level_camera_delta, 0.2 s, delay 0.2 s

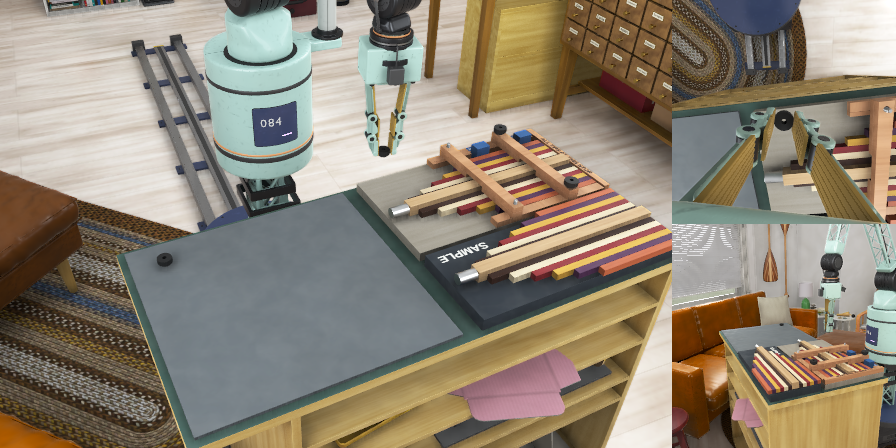R 108 812 1351, -2 100 -2, 98 2 19, 28. Camera 927, 0 61 79, 100 0 0

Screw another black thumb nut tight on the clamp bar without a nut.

R586501547502464498492
